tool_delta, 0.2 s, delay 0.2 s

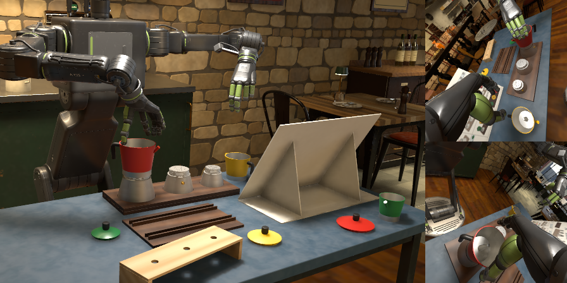R -185 376 1419, 1 100 0, 43 0 90, 96, tips 15 -19 119, 21 110 122, 4 114 121, -13 114 118, -28 111 97. L 95 316 1650, 0 100 1, 20 -1 98, 44, tips 16 -17 124, 23 -76 125, 6 -76 125, -10 -40 66, -21 -39 60. Base. Camera 567, 2 26 97, 100 -6 0

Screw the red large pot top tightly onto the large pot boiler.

R500501521501501458500t500512505i500484503m500488504r500488504l500491506 L499501500500500500501t500501500i500500500m500500500r500500500l501500499 B500500500
